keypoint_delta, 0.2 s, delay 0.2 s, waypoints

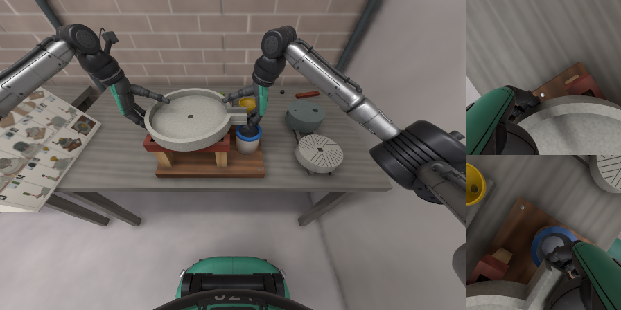R 13 317 421, -77 62 12, 62 78 -2, 85, tips 15 -5 124, 20 94 126, 4 98 125, -12 98 122, -27 97 106. L -238 316 417, 76 64 10, 64 -77 0, 88, tips 15 5 125, 21 -98 126, 4 -98 125, -12 -95 122, -27 -98 106. Base. Head 0 42. Camera 513, 0 80 60, 100 0 0

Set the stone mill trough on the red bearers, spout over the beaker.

R512497500510509498484483501t500500500i499483501m500500500r500500500l500502499 L488498502489512496517483499t500500500i499526502m500501500r499496500l500499499 B500500500 E501500
